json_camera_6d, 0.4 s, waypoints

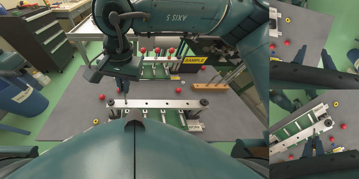R -37 -2 315, 0 62 78, -96 -21 17, 9. L -371 -9 320, 0 62 78, -100 0 0, 45. Base. Head 0 52. Camera 477, 0 -62 -78
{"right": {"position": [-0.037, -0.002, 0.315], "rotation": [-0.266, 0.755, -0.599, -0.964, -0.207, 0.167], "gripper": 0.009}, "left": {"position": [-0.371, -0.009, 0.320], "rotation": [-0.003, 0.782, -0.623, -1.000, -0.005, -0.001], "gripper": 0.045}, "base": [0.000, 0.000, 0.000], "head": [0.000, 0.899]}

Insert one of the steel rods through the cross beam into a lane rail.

{"right": {"position": [-0.037, 0.029, 0.355], "rotation": [-0.266, 0.755, -0.599, -0.964, -0.207, 0.167], "gripper": 0.000}, "left": {"position": [-0.371, -0.009, 0.320], "rotation": [-0.003, 0.782, -0.623, -1.000, -0.005, -0.001], "gripper": 0.045}, "base": [0.000, 0.000, 0.000], "head": [0.000, 0.899]}
